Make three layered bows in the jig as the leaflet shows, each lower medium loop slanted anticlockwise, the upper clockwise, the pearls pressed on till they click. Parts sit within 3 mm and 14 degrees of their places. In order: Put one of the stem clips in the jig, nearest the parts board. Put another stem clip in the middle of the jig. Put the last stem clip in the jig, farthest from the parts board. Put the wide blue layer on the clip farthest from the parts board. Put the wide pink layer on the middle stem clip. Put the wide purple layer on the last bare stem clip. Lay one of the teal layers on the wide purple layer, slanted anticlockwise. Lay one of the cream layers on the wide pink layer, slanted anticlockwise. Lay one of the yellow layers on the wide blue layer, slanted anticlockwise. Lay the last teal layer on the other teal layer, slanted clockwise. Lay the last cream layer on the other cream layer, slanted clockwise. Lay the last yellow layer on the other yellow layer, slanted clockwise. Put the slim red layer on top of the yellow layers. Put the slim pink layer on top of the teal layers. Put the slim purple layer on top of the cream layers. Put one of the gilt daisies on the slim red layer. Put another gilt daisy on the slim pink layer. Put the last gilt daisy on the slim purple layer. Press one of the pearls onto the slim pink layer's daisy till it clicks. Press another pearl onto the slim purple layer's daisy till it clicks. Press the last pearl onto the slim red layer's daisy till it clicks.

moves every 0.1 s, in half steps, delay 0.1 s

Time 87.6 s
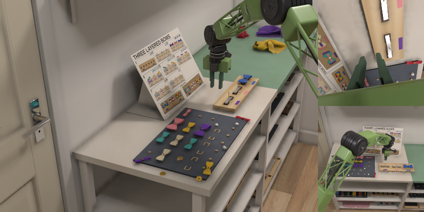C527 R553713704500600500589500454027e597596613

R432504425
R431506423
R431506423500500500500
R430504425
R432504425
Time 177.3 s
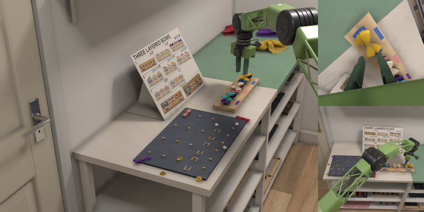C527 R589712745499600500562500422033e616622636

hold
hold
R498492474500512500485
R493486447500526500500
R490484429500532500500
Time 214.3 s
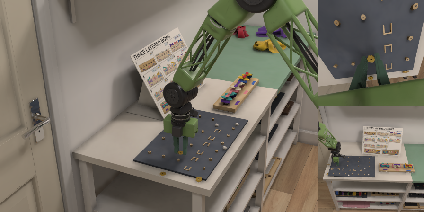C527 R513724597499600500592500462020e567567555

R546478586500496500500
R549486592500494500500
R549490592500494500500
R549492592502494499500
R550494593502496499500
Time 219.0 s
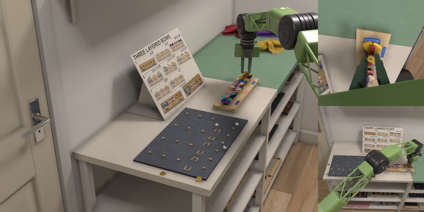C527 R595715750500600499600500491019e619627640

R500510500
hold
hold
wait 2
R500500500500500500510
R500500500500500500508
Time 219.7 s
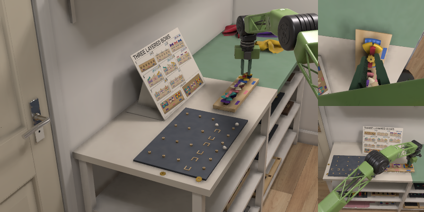C527 R595717750500600499600500491019e619628640

hold
hold
hold
hold
R500484500
R499468494
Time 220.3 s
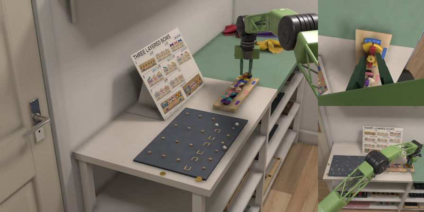C527 R595717750500600499600500491028e619628640

R489466465
R477476433500502500500
R471486412500504500500
R468496402500504500500
R467502400
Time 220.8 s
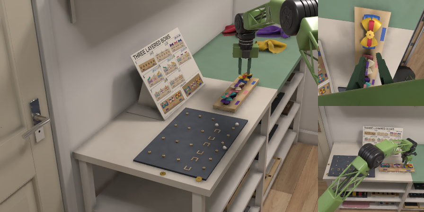C527 R590711734499600500599501489028e617611631

R466502398500504500500
R466506398
R469504399498504501500
R467504400
R467504400499502498500
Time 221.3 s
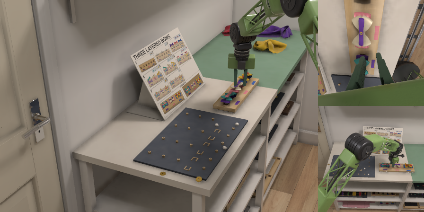C527 R580712706499600500599501486028e612590614

R466506398499504498500
R467506400
R467504400498504501500
R466506398
R468506397498504501500
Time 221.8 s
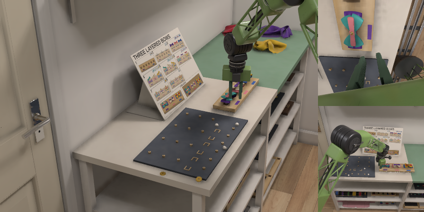C527 R571714678500600500598500482028e607577598

R469506399
R467504400499502498500
R465504401499504498500
R467506400
R469506399498504501500
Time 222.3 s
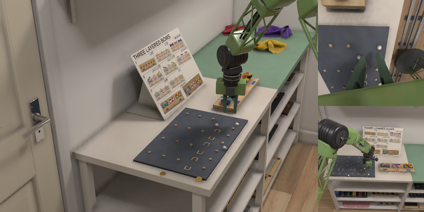C527 R562716650500600500598500479028e600567584

R466506398
R466506398500502500500
R467506400500504500500
R467506400
R469506399498504501500
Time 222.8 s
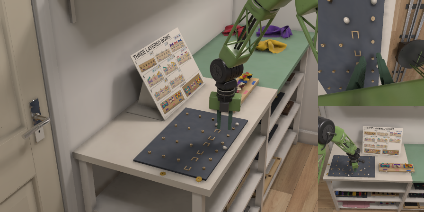C527 R553717622500600500597500476028e594560569

R469506399
R469508404498504501500
R470510410
R476514427500502500500
R483516444
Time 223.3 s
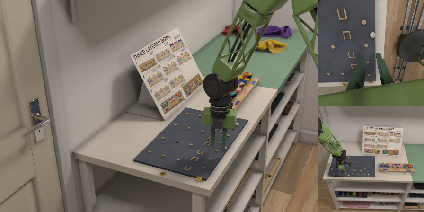C527 R544720595499600500596501473028e587556555

R488516463
R493514481
R496510493
hold
hold
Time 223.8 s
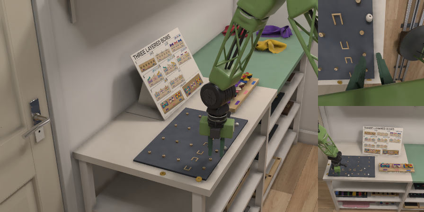C527 R542723588500600500596501473028e582557552

hold
B499502505
B495509519
B492517535
B491521541
R500500500499502498500 B492517534
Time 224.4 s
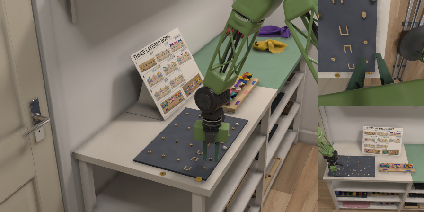C527 R534723578499600500598501478028e576557544

B497509517
hold
hold
hold
hold
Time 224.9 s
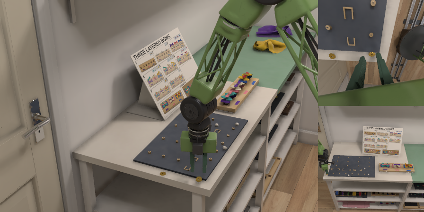C527 R525723565500600500599500484028e569557534

hold
hold
hold
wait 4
R502504499508500494500
R502508499519500488500
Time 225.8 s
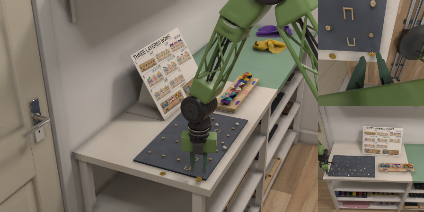C527 R526723565501600500599499483028e569557534

R501510497522498486500
R502508499522498486500
R500506500524498485500
R500506500526498485500
R501512502523498488500
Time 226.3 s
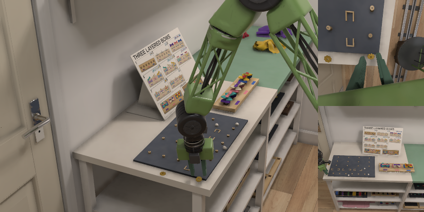C527 R526725565514597522598490484028e561559528

R504524507514500493500
R505526509
R504518507
R504510503
hold
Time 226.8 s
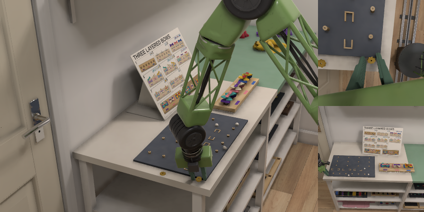C527 R526730566518594530598487483027e554564527

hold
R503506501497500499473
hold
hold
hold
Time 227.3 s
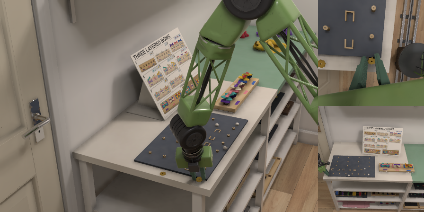C527 R527730567517594530598487484020e554564527

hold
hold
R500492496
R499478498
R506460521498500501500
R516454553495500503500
